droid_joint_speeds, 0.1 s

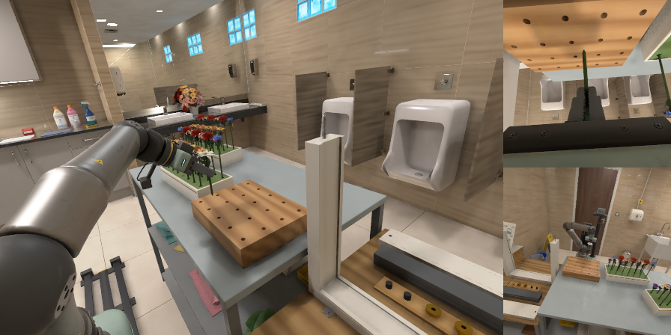R joints -97 -44 -41 121 -74 72 68, 446 74 324, 78 1 -62, -1 100 0, 5. Torso joints 256. Base. Camera 195 -524 566, 52 78 -35, 81 -58 -10

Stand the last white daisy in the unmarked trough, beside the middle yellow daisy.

[-0.33, 0.52, -0.07, -0.21, 0.15, -0.05, 0.29, 1.00, -0.006, 0.000, 0.000, 0.00]
